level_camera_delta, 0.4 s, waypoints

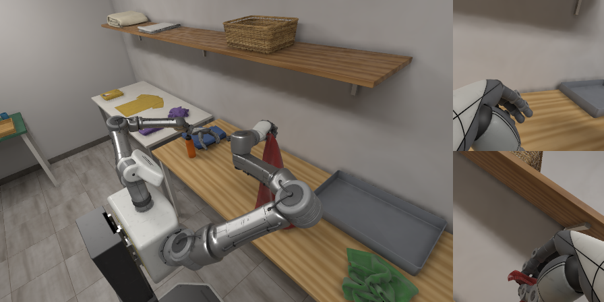R 129 615 941, 39 80 46, 52 -60 61, 3, tips 18 47 131, 26 66 136, 6 67 136, -12 61 132. L -167 846 1253, 45 72 -52, -82 10 -57, 69, tips 12 -8 134, 25 -93 135, 7 -93 135, -12 -94 131. Base. Camera 1131, -5 58 81, 100 9 0

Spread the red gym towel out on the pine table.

R471457551509494493497t502522489i497480492m500490495r500499500 L505498506481491489501t500500500i500500500m500500500r500501500 B500500500
